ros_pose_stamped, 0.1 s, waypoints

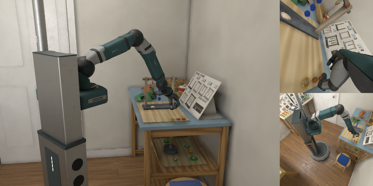R 687 -153 78, 7 -25 -97, 100 7 6, 18, tips 17 24 106, 17 70 107, 6 44 74. Base. Camera -661 -1048 648, 71 65 -27, 67 -74 0
pose: {position: {x: 0.6870, y: -0.1527, z: 0.0782}, orientation: {x: 0.680, y: 0.721, z: -0.067, w: 0.114}}
gripper: {position: 0.0179}
thumb: {thumb_x: 0.0171, thumb_y: 0.0241, thumb_z: 0.1063}
index: {index_x: 0.0169, index_y: 0.0703, index_z: 0.1074}
middle: {middle_x: 0.0064, middle_y: 0.0437, middle_z: 0.0741}
base: {forward: 0.0000, left: 0.0000, turn_left: 0.000}

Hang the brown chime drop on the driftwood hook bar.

pose: {position: {x: 0.6821, y: -0.1844, z: 0.0482}, orientation: {x: 0.599, y: 0.769, z: -0.135, w: 0.177}}
gripper: {position: 0.0176}
thumb: {thumb_x: 0.0171, thumb_y: 0.0240, thumb_z: 0.1063}
index: {index_x: 0.0167, index_y: 0.0704, index_z: 0.1073}
middle: {middle_x: 0.0064, middle_y: 0.0437, middle_z: 0.0743}
base: {forward: -0.0001, left: 0.0000, turn_left: 0.000}
